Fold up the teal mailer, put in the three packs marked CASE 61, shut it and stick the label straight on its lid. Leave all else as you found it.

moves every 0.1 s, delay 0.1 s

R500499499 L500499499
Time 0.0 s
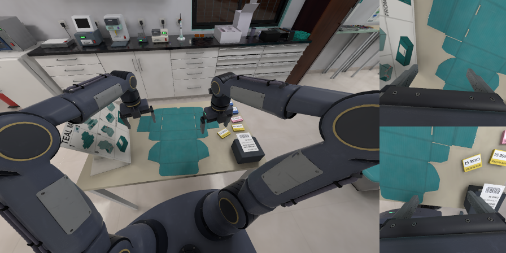C550 R530619340500600500594500533110e568537276 L443621349500600500594500533110e428545274 E481550

R500498499 L500498499
R500493499e500494501 L500493499e500494501
R500486499e500486501 L500486499e500486501
R500480499e499480501 L500480499e500480500
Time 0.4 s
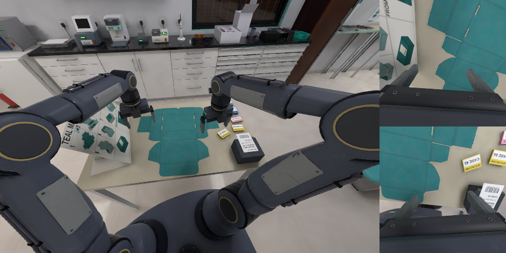C550 R530618340500600500594500533110e568538275 L443620349500600500594500533110e428546274 E481550

R500477498e500479500 L500477499e500479500
R499473499e500478499 L500473499e500478500
R500474499e500479500 L500474499e500479500
R499477499e500479500 L499477499e500479500
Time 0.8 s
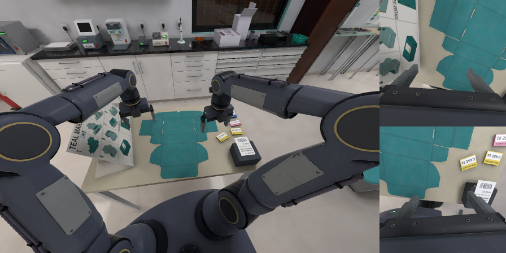C550 R530617340500600500594500533110e568538275 L443619349500600500594500533110e428546274 E481550

R500480499e500480501 L499480498e500480500
R500479499e500480501 L500479499e500480500
R500481499e499480501 L500481499e500481501
R500480499e499479501 L500480499e500480501
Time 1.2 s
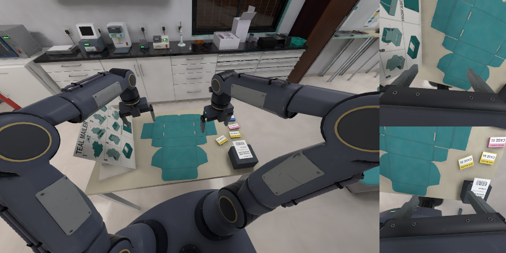C550 R530617340500600500594500533110e568538275 L443619349500600500594500533110e428546273 E481550

R499479499e500479501 L500479498e500480501
R500477499e500479500 L500477499e500479500
R500479498e500479500 L500479499e500480501
R500479499e500479500 L500480499e500480501
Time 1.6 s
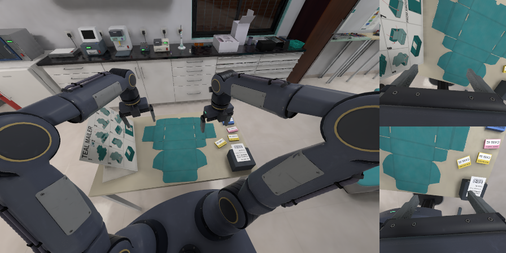C550 R530617340500600500594500533110e568538275 L443619349500600500594500533110e428546273 E481550

R500480499e499479501 L499480499e500480501
R500482499e499479502 L499482499e500480501
R500487498e499481503 L500487498e500482501
L500494498
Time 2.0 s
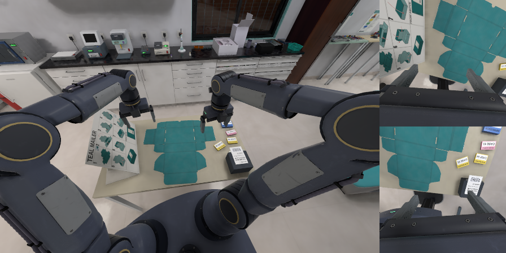C550 R530618340500600500594500533110e568538275 L442620349500600500594500533110e428546274 E481550

R499498499 L500498499
hold
R500498499
hold
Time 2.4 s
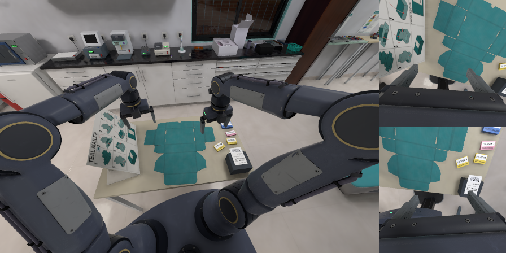C550 R530619340500600500594500533110e568537276 L442621349500600500594500533110e428545274 E481550

hold
E487500
E460499
E425498
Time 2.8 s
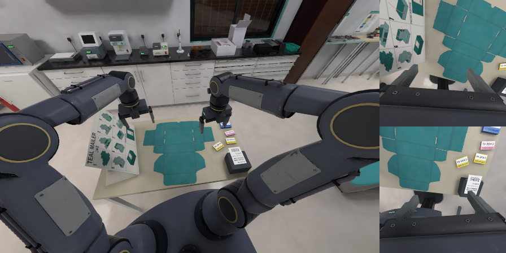C550 R527619341500600500593500536110e566537277 L439621348500600500593500535110e427545272 E479550

E394497
E375496
E371496
E382497
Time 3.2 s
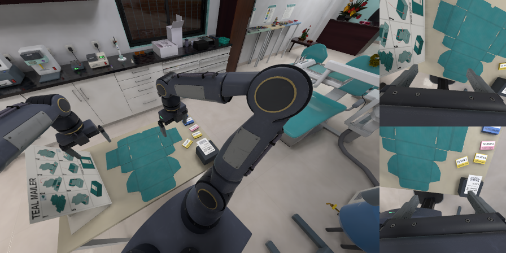C550 R476619341500600500569500572110e538537300 L393621309500600500569500572110e415546236 E454549

E410498
E446499
hold
hold
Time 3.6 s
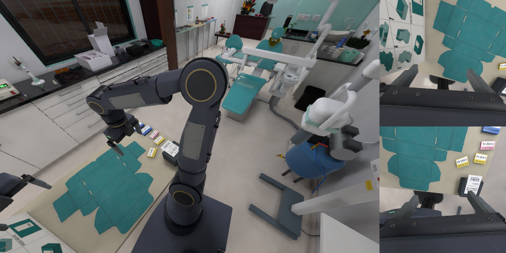C549 R436619324500600500538500592110e509537309 L371621264500600500538500592110e418546204 E432549

hold
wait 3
E502500
E512500
E530500
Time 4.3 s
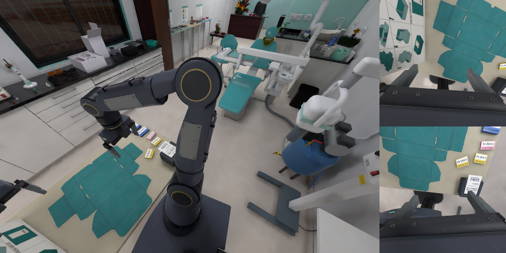C549 R434619323500600500536500593110e508537309 L370621262500600500537500593110e418546202 E431549

E554500
E579500
E604500
E625500
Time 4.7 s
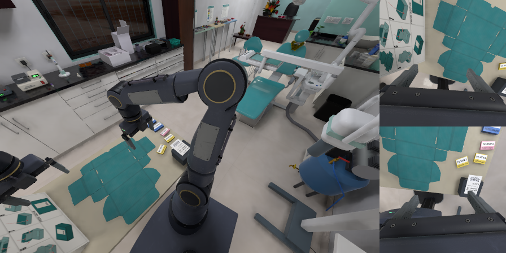C549 R454619334500600500554500584110e523537306 L379621287500600500554500584110e415546219 E442549

E644500
E660500
E670500
E676500
